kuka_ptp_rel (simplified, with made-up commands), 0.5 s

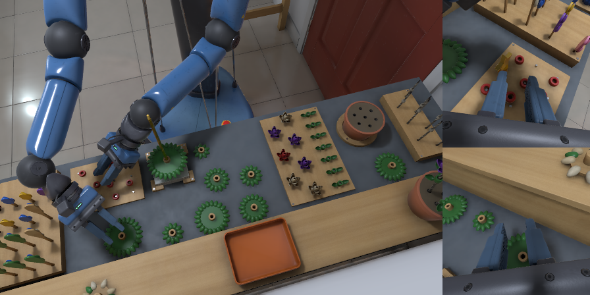R joints -1 41 44 51 -62 106, 750 -51 102, 40 69 -60, 86 -50 0, 28. L joints -30 15 80 14 -44 163, 599 -133 67, 59 -54 -60, -67 -74 1, 28. Torso joints 641. Base. Camera 867 241 883, -43 -7 -90, -12 99 -2

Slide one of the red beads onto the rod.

R: PTP_REL {A1 0.02, A2 0.14, A3 -0.33, A4 0.08, A5 0.08, A6 -0.15}
L: PTP_REL {A1 0.09, A2 0.65, A3 -2.67, A4 0.63, A5 1.91, A6 -0.85}
